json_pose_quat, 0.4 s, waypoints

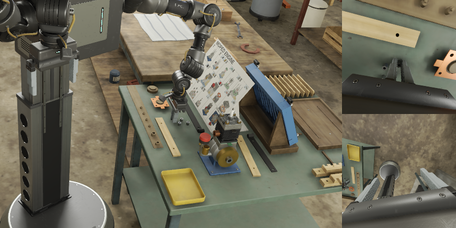R 477 -352 1391, 0 0 -100, 0 -100 0, 110. L 251 448 814, 0 0 -100, -90 44 0, 12. Base. Camera 1392 -956 2086, -52 63 -57, 69 71 15
{"right": {"position": [0.477, -0.352, 1.391], "rotation": [0.000, -1.000, 0.000, 0.000], "gripper": 0.110}, "left": {"position": [0.251, 0.448, 0.814], "rotation": [0.001, 0.528, -0.849, 0.000], "gripper": 0.012}, "base": [0.000, 0.000, 0.000]}

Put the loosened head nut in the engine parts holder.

{"left": {"rotation": [0.001, 0.529, -0.848, 0.000], "gripper": 0.026}}
